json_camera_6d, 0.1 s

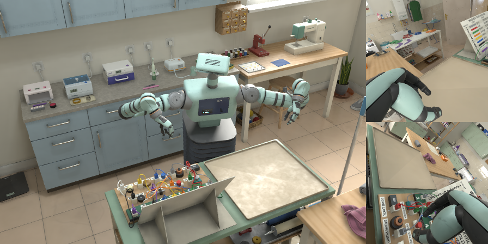R -83 68 1858, 1 84 54, 85 27 -45, 16, tips 13 20 104, 13 59 105, 6 37 62. L 561 -6 1947, -48 78 41, -16 -54 83, 16, tips 13 -19 105, 12 -59 105, 5 -36 62. Base. Camera 1320, -2 -84 -55
{"right": {"position": [-0.083, 0.068, 1.858], "rotation": [0.525, -0.462, 0.715, 0.851, 0.271, -0.449], "gripper": 0.016, "thumb": [0.013, 0.020, 0.104], "index": [0.013, 0.059, 0.105], "middle": [0.006, 0.037, 0.062]}, "left": {"position": [0.561, -0.006, 1.947], "rotation": [-0.864, -0.332, -0.377, -0.155, -0.537, 0.829], "gripper": 0.016, "thumb": [0.013, -0.019, 0.105], "index": [0.012, -0.059, 0.105], "middle": [0.005, -0.036, 0.062]}, "base": [0.000, 0.000, 0.000]}

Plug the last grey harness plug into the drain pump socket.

{"done": true}
